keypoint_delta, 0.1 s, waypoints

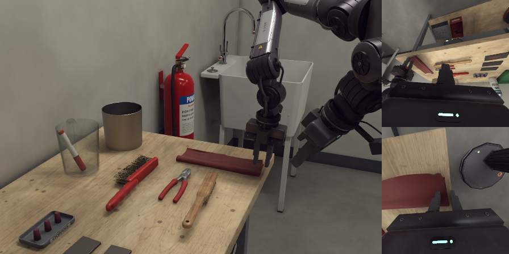R 213 550 1085, -6 100 3, 91 6 -40, 24. L 227 386 768, -39 85 36, -68 0 -74, 0. Camera 582, 0 38 93, 100 -1 0

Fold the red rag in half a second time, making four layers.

R500510501499500500499500499 L499501499496498499503498505
